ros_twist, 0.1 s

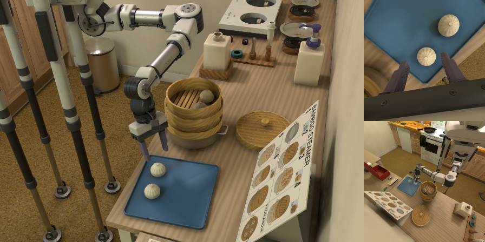R 457 -468 100, 18 -23 -96, -80 -60 -1, 60. Base. Camera 537 -1369 972, 0 77 -64, 100 -3 -3

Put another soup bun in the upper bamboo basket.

twist: {linear: {x: 0.003, y: -0.005, z: -0.064}, angular: {x: 0.00, y: 0.00, z: 0.00}}
gripper: {position: 0.060}
cmd_vel: {linear: {x: 0.000, y: 0.000}, angular: {z: 0.00}}
